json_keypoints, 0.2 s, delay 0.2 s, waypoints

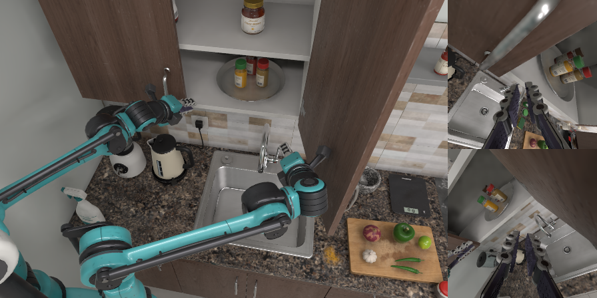R 460 -532 710, 85 22 -49, -29 -59 -75, 13. L 631 -205 666, 79 -26 -56, 37 -54 76, 13. Camera -171 -506 1485, 61 15 -78, 20 -98 -3
{"right": {"points": [358.2, -558.2, 768.4, 464.3, -522.5, 722.1, 454.9, -542.1, 697.3]}, "left": {"points": [536.5, -174.2, 733.4, 636.9, -213.9, 678.5, 624.9, -196.0, 653.5]}}

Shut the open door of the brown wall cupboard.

{"right": {"points": [294.4, -579.7, 776.9, 401.1, -541.5, 734.2, 393.4, -562.0, 709.4]}, "left": {"points": [510.9, -156.0, 735.8, 610.3, -196.3, 679.5, 598.6, -177.5, 655.0]}}
